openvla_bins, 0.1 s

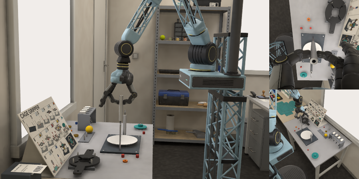R -70 72 1578, -6 99 12, -100 -7 4, 13, tips 0 -21 157, 30 95 176, 0 15 160, -30 95 176. Base. Camera 574, 3 -99 -15

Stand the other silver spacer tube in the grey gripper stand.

128 128 128 128 128 128 0 128 128 128 128 128 128 128 128 128 128 128 128 128 128 128
